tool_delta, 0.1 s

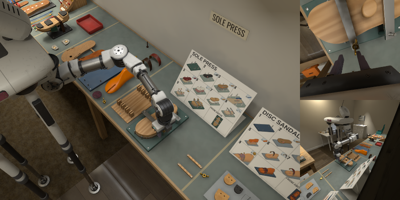R 55 1104 612, 0 100 1, 80 -1 59, 40. Base. Camera 2043, -1 80 59, 100 1 0

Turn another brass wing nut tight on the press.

R514479500500499483499 B500500500
